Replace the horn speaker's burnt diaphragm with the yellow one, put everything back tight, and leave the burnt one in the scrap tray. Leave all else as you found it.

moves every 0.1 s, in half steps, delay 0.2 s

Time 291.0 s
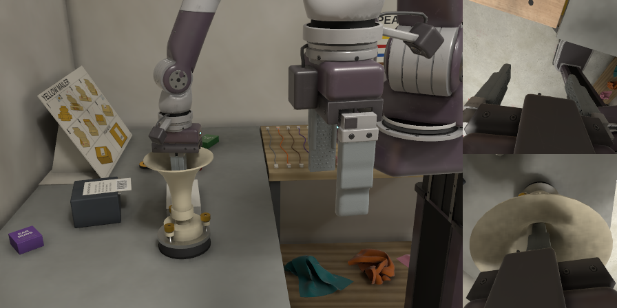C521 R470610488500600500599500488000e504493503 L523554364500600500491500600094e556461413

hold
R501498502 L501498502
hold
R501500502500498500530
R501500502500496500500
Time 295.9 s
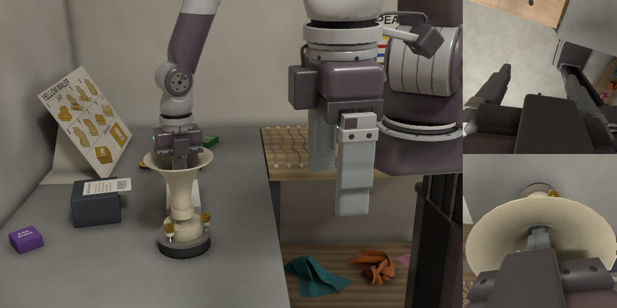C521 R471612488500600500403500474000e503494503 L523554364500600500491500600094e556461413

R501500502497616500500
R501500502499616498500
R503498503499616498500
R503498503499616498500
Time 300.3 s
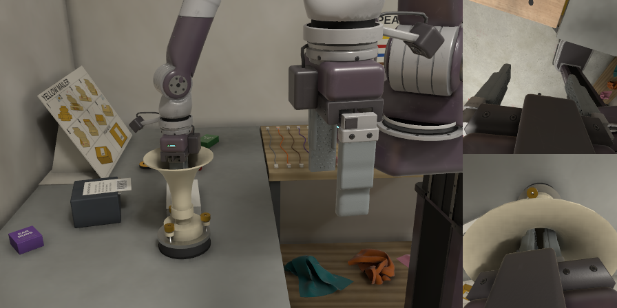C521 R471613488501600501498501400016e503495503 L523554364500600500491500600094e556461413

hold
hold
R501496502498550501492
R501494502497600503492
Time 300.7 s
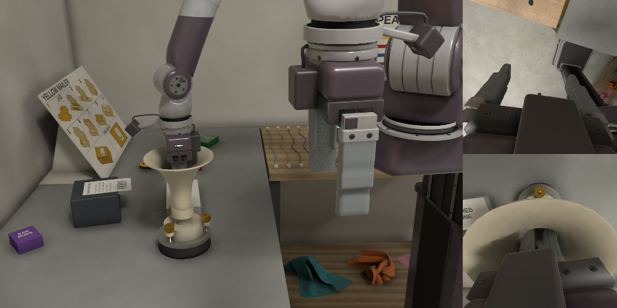C521 R471613488501600501517501401016e503495503 L523554364500600500491500600094e556461413

R501490502500616503493
R503490503500616500495
R501494502498616501500
R501498502498616501500
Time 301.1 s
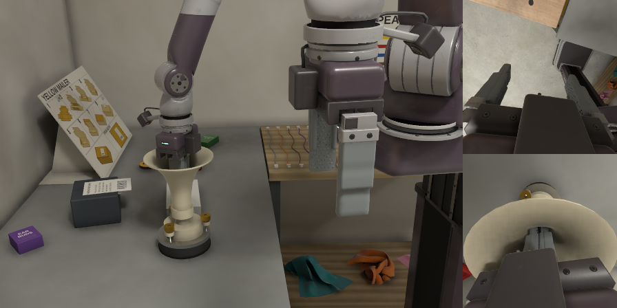C521 R471612488500600500449500414000e503494503 L523554364500600500491500600094e557461413

R501498502499614498500
R503498503499616498500
R503498503500616500500
R501498502500614500500
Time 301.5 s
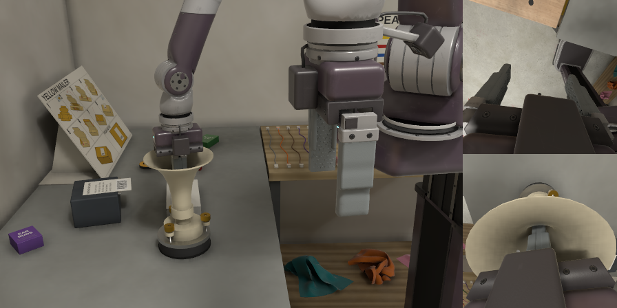C521 R471611488500600500403500474000e504494503 L523554364500600500491500600094e556461413

R501498502497614500500
R503500503497616500500
R503500503499616498500
R501498502499616498500
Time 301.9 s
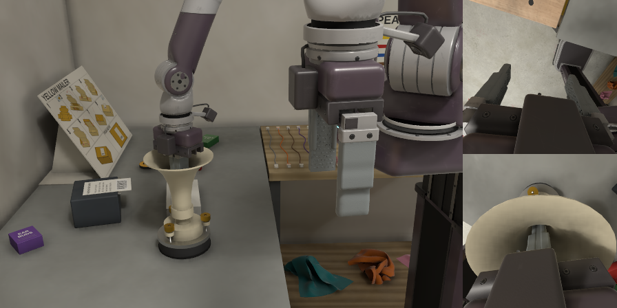C521 R471611488500600500426500567000e504494503 L523554364500600500491500600094e556461413

R501498502500616500500
R501498502500614500500
R503498500498614501500
R503498503498616501500
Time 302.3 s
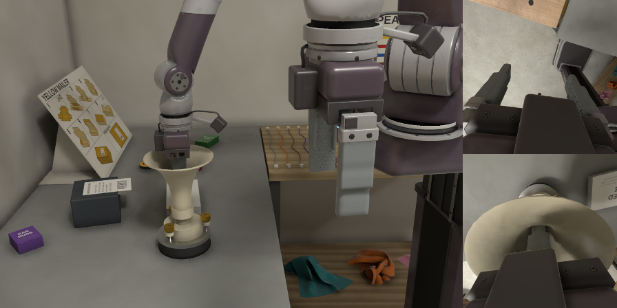C521 R471611488500600501505499600000e504494503 L523554364500600500491500600094e556461413

R503500503497616500500
R501500502497616500500
R501498502499614498500
R503498503499614498500
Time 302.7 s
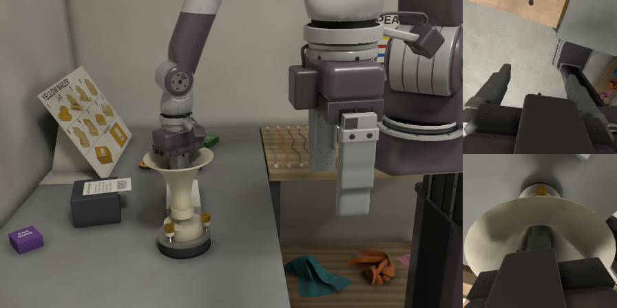C521 R471611488500600500581500559000e504494503 L523554364500600500491500600094e556461413

R503502503500616500500
R501506502500616500500
R501508502498616501500
R501506502498600501530
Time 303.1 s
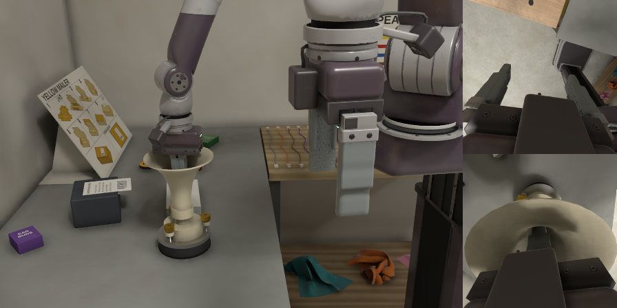C521 R471612489500600500597500475000e504494503 L523554364500600500491500600094e556461413

R501502502500516500500
R501498502500430500500
R501498502501390502500e495496497 Le500502500
R501498502501384502500
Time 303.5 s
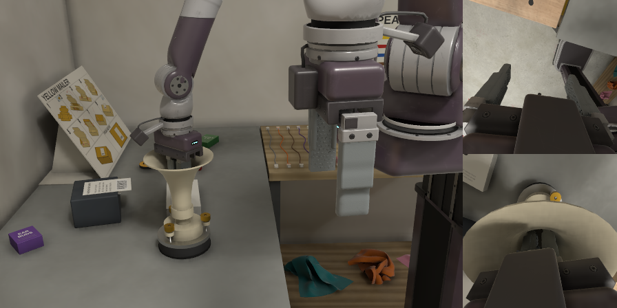C521 R471613488500600500581500442012e503495503 L523554364500600500491500600094e556461413

R501498502501384502500
R501498502501384502500
R501498502501386502500
R503498503501386502500
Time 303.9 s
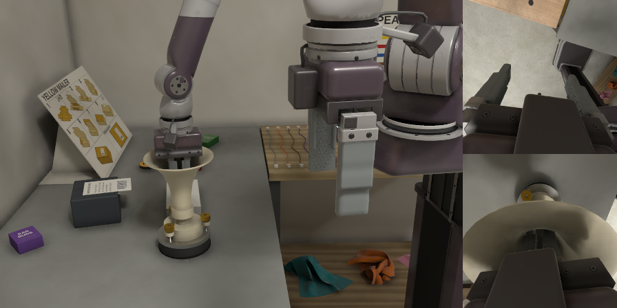C521 R471613488501600500596499526014e503495503 L523554364500600500491500600094e557461413

R503498503501384502500
R503498503501384502500
R503498503500386503500
R503498503500386503500
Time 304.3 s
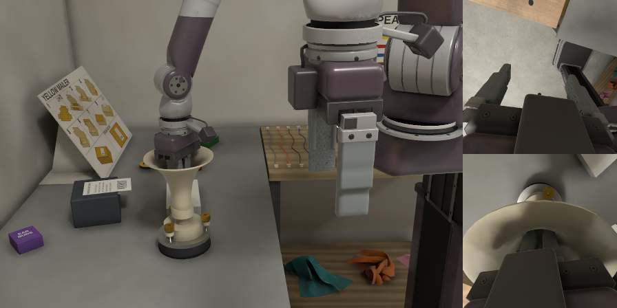C521 R471613488501600500540500591014e503495503 L523554364500600500491500600094e557461413

R501498502501386504500
R503498503501386504500
R503498503500384503500
R503498503501384504500
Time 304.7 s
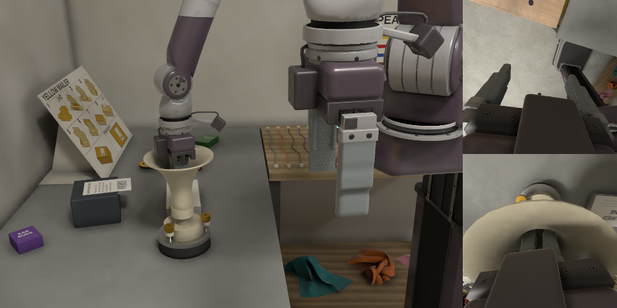C521 R471613488501600500465501594014e503495503 L523554364500600500491500600094e557461413

R503498503501386504500
R501498502500386503500
R503498503500386503500
R503498503501386504500
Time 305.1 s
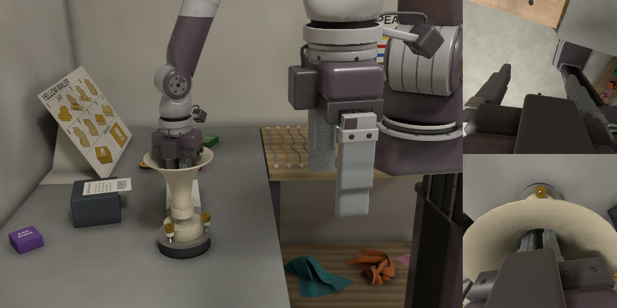C521 R471613488501600500405501532015e503495503 L523554364500600500491500600094e557461413

R503498503501386504500
R503498503500386503500
R503498503500386503500
R503498503500386503500
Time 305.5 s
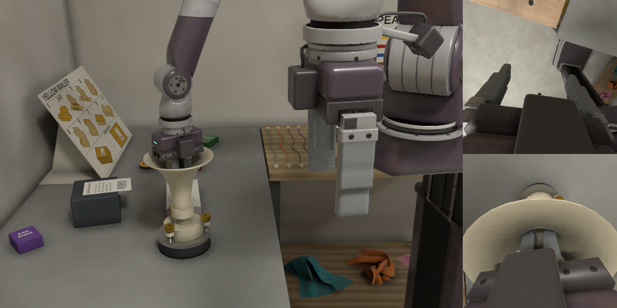C521 R471613488501600500422501438015e503495503 L523554364500600500491500600094e557461413

R501498502500386503500
R501498502500394503500
R501498502500434503500
hold
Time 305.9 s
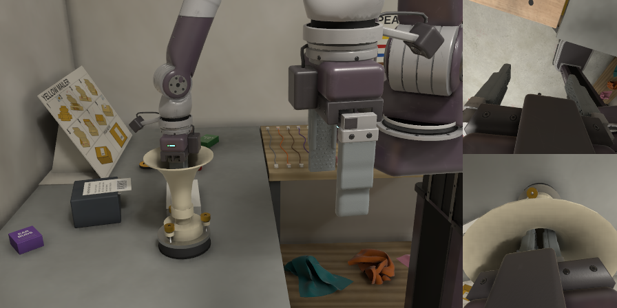C521 R471613488501600500497500400015e503495503 L523554364500600500491500600094e557461413

R501498502500498503500
hold
R501498502500504503492
R501496502500540503492
R501492502500586503495
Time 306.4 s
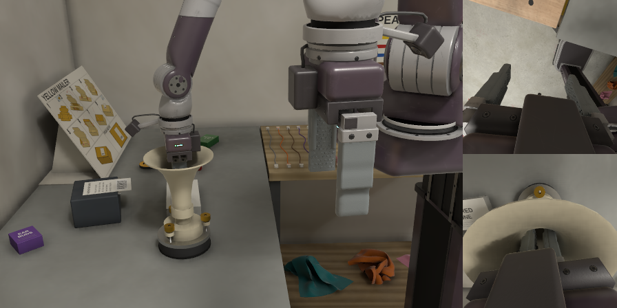C521 R471613488501600500517500401015e503495503 L523554364500600500491500600094e557461413

R503490503498610501495
R503490503498616501500
R503494503500616500500
R501498502499616498500
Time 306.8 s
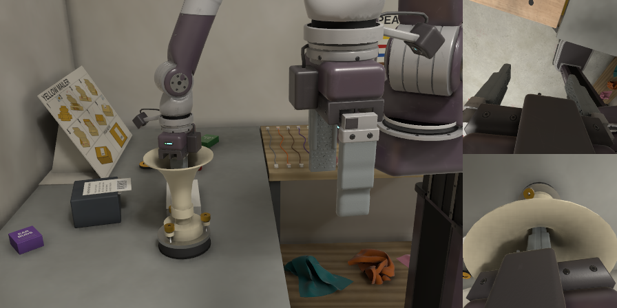C521 R471612488500600500474500403000e504494503 L524554364500600500491500600094e557461413

R501500502499616498500
R503498503500616500500
R503498503500616500500
R501498502497616500500
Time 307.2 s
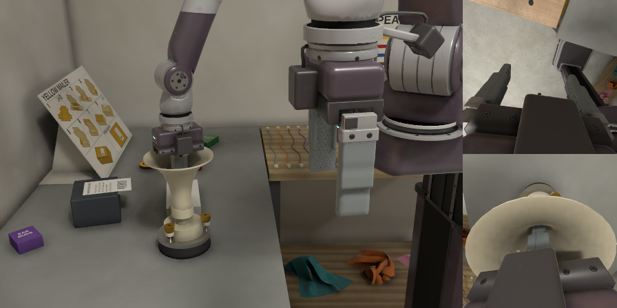C521 R471611488500600500405500470000e504494503 L523554364500600500491500600094e557461413

R501498502497616500500
R501498502500616500500
R501498502500614500500
R501498502499614498500
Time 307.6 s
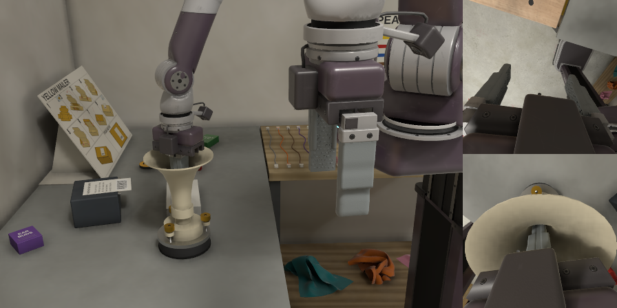C521 R471611488500600500417500555000e504494504 L523554364500600500491500600094e557461413

R501498502497616500500
R501500502498616501500
R503498503499614498500
R503498503499614498500
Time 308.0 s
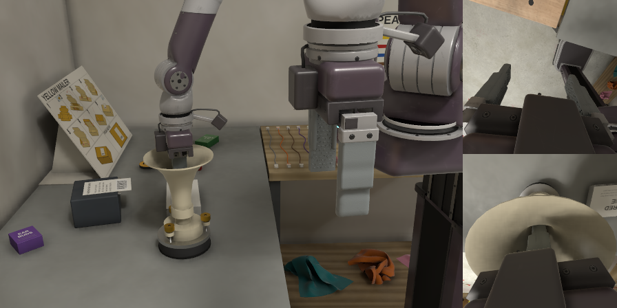C521 R471611488500600500490500599000e504494503 L523554364500600500491500600094e557461413

R501498502498616501500
R501500502498616501500
R501498502497616500500
R503498503499616498500
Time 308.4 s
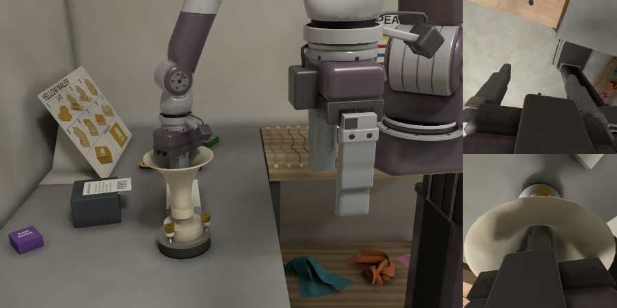C521 R471611488500600500570500571000e504494503 L523554364500600500491500600094e557461413

R503502503500614500500
R501506502500614500500
R501506502498616501500
R501506502498610501530
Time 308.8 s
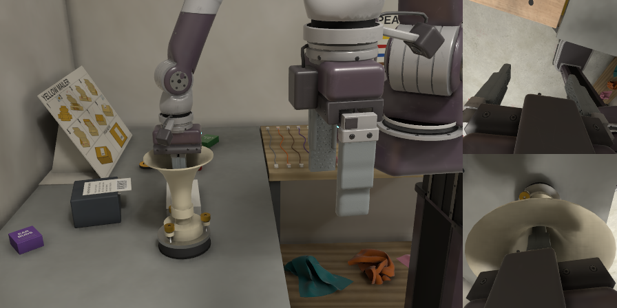C521 R471611489500600500600500491000e504494503 L523554364500600500491500600094e557461413

R503504503500536500500
R503500503500444500500
R503500503500396500500
R503500503501384502500
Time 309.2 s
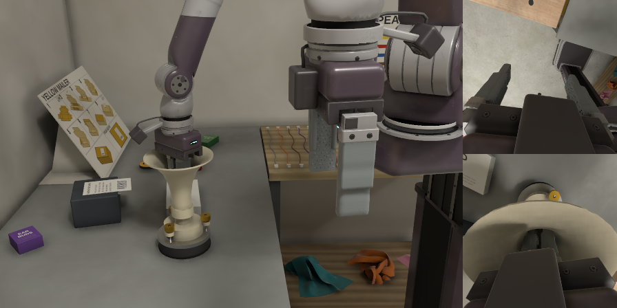C521 R471613488500600500574500433012e504495503 L523554364500600500491500600094e557461413

R503500503501384502500
R503500503501384502500
R503500503501384502500
R503500503501384502500
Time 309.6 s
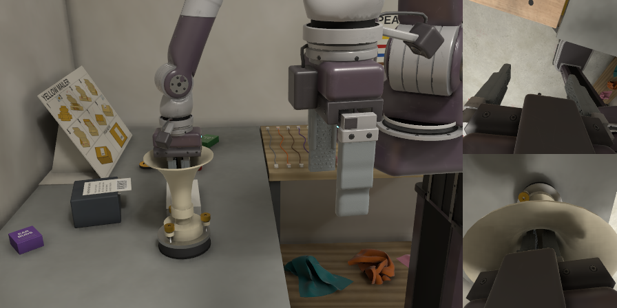C521 R471613488500600500600500500014e504495503 L523554364500600500491500600094e557461413

R503500503503386503500
R503500503503386503500
R503500503503384503500
R503500503503384503500
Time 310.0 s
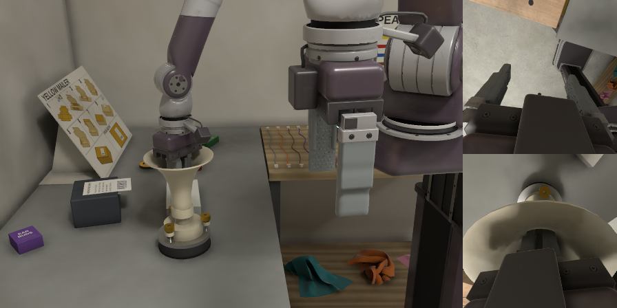C521 R471613488501600499554500584014e504495504 L523554364500600500491500600094e557461413

R503500503501386504500
R503500503501386504500
R501500502501386504500
R503500503501384504500
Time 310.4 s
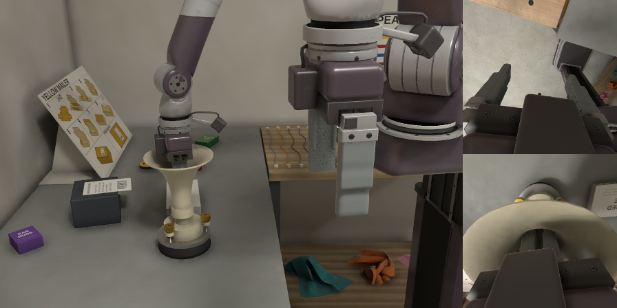C521 R471613488501600500480501598015e504495504 L523554364500600500491500600094e557461413

R503500503501384504500
R500500503501386504500
R500498503501386502500
R500498503501384502500
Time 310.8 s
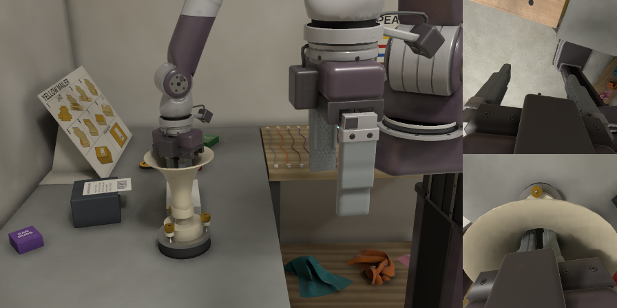C521 R471613488501600500407501536015e504495503 L524554364500600500491500600094e557461413

R501496502500384503500
R503494503500386503500
R501492502501386502500e496492498 Le500502500
R501492502501384502500
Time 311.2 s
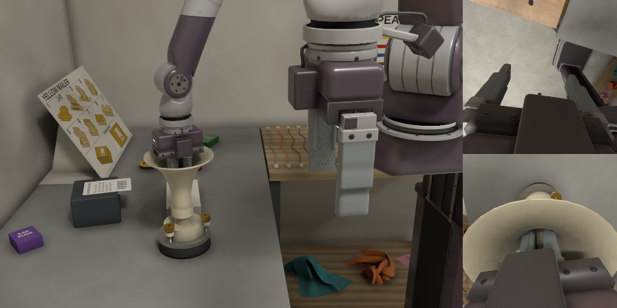C521 R471612488500600500413501451015e504495503 L523554364500600500491500600094e557461413

R501494502500384500500
R501494502500388500500
R503496503500426500500
R503496503500472500500
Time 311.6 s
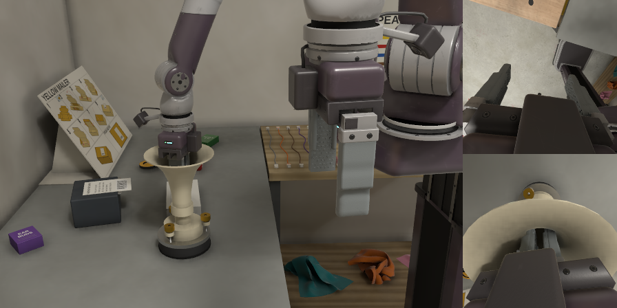C521 R471611488500600500483500401015e504494503 L523554364500600500491500600094e557462413

hold
R501498502
hold
R501492502498512501500
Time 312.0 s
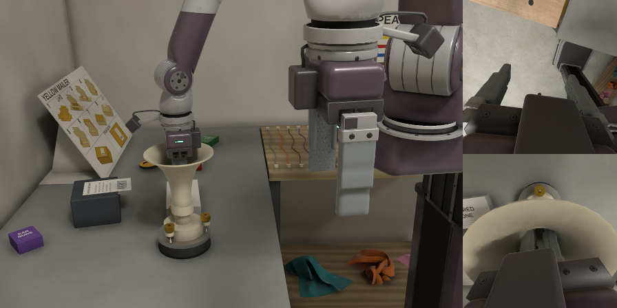C521 R471611488500600500517500401015e504494503 L523554364500600500491500600094e557462413

R503484503498526501500
R504482512500552500500
R506484521500578500500
R512490544499594498500
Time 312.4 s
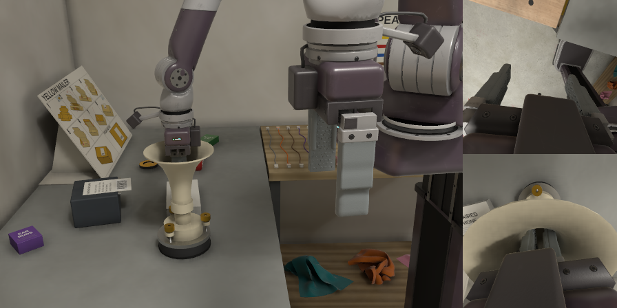C521 R471610488500600500507500400015e505493504 L523554364500600500491500600094e557462413

R520494572499600498500
R523496592500604500500
R525498601500604500500
R528500604500604500500
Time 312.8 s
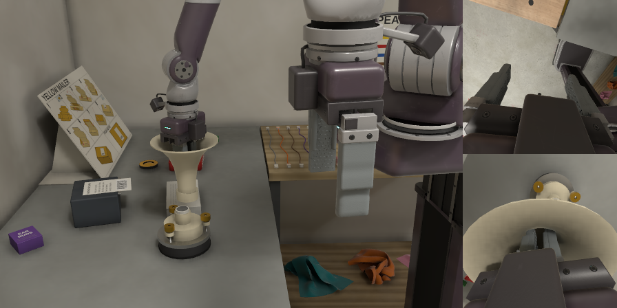C521 R474608500500600500435500424015e506489510 L523554364500600500491500600094e557462413

R528500604502604499500
R528510604502604499500
R528526604500604500500
R526552605500604500500
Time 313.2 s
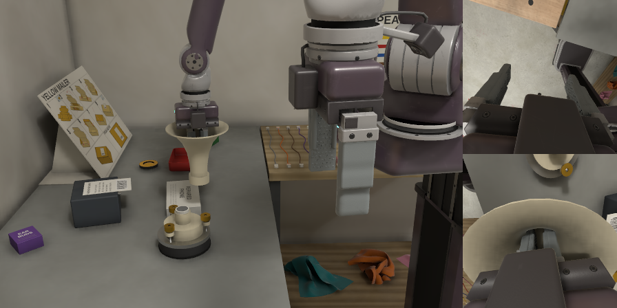C521 R478608520500600499401500484015e506486523 L523554364500600500491500600094e557462413

R527576607502604499500
R528580604502598499500
R527572599500588500500
R523552582501566502500
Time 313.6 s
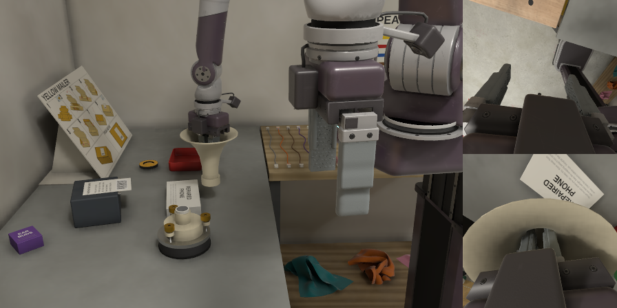C521 R484619542500600499420500560016e502494539 L523554364500600500491500600094e557462413

R517532559503538500500
R512518531503518500500
R504510512
hold
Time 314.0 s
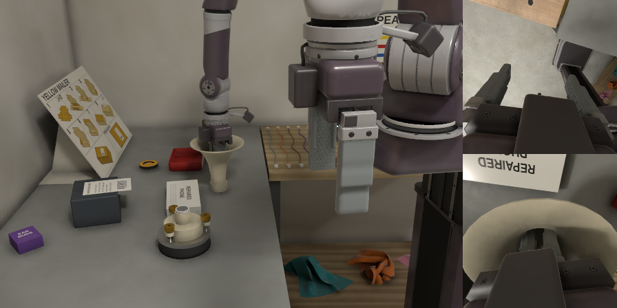C521 R489632560500600499461501592016e501505554 L523554364500600500491500600094e557462413

R501504502500498500492
R501504502500498500492
R501504502500498500494
R498502501501500502495
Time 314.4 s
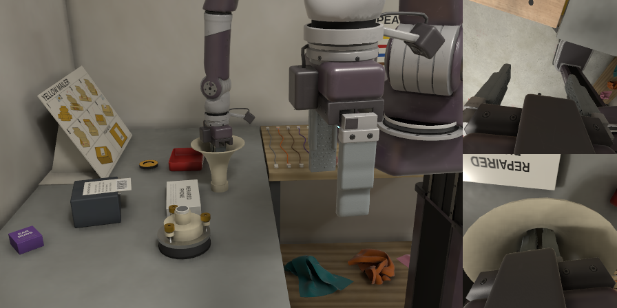C521 R489632560500600500462500593005e501506556 L523554364500600500491500600094e557462413

hold
hold
hold
R503498500
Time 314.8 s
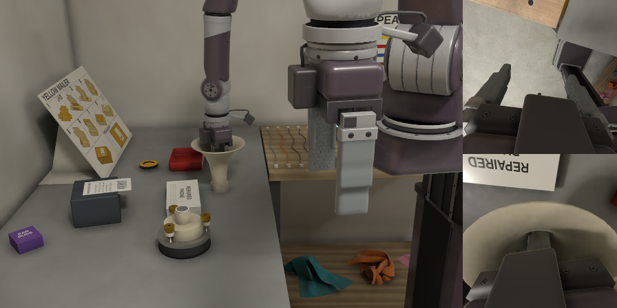C521 R488633561500600500462500593000e500506556 L523554364500600500491500600094e557462413

hold
hold
R503484500
R503464500
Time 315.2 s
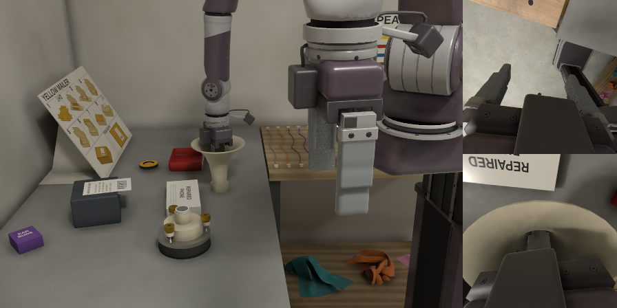C521 R489633560500600500462500592000e500506556 L523554364500600500491500600094e557462413

R503438500
R503418500
R502418499
R503434497
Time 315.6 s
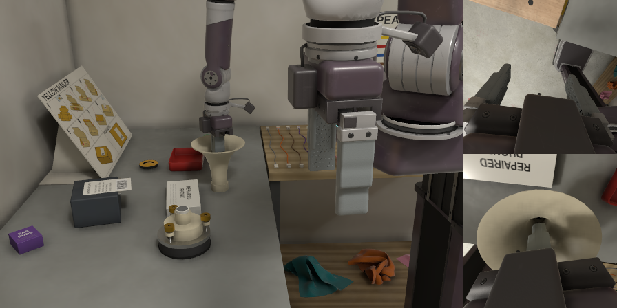C521 R489625561500600501462499592000e503499554 L523554364500600500491500600094e557462413

R500460490499504498500
R494482477497510500500
R484494451497524500500
R478498425499538498532
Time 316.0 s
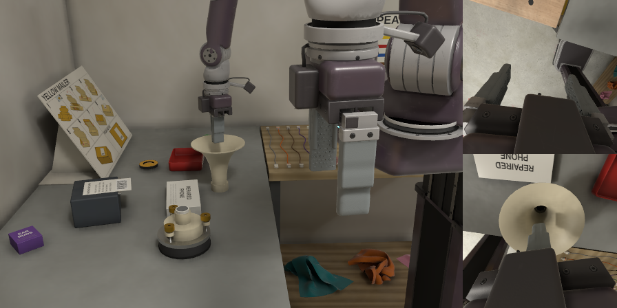C521 R489611559500600501463499593000e510487551 L524554364500600500491500600094e557462413

R476500406500546500500
R474498398498550501500
R471498395497552500500
R470498396497552500500
